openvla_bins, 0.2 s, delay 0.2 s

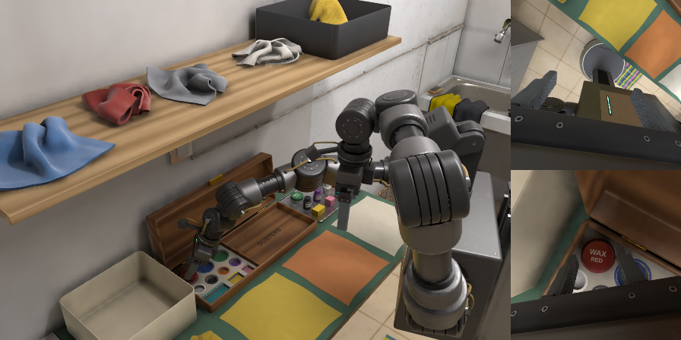R -200 297 1447, -47 76 45, -2 -52 86, 54. L 199 83 1034, 0 85 52, 32 -49 81, 110. Base. Camera 1060, 0 -86 -52

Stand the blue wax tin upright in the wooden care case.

136 117 130 128 129 128 126 128 128 128 128 128 128 255 128 128 128
